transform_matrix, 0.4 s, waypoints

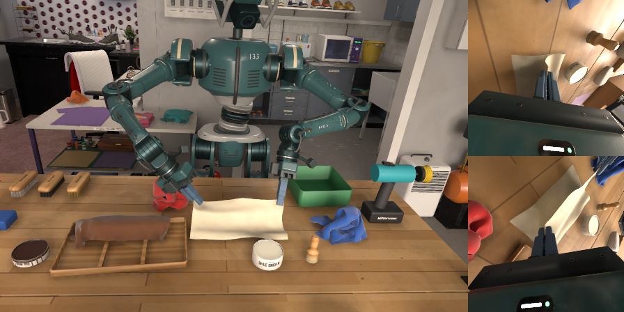R 550 -114 76, 0 63 -78, 37 72 59, 2. L 537 133 74, 46 -14 -88, 89 0 46, 2. Base. Camera 1352 -60 604, -90 5 -43, 3 100 6
right matrix: -0.929 0.369 0.003 0.550 0.288 0.721 0.631 -0.114 0.231 0.587 -0.776 0.076; gripper: 0.002
left matrix: 0.067 0.886 0.459 0.537 0.990 -0.001 -0.143 0.133 -0.127 0.464 -0.877 0.074; gripper: 0.002
base: 0.000 0.000 0.000

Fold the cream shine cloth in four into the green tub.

right matrix: -0.988 0.154 0.001 0.525 0.128 0.812 0.569 -0.118 0.087 0.563 -0.822 0.050; gripper: 0.000
left matrix: 0.076 0.830 0.553 0.511 0.990 0.004 -0.142 0.132 -0.120 0.558 -0.821 0.048; gripper: 0.000
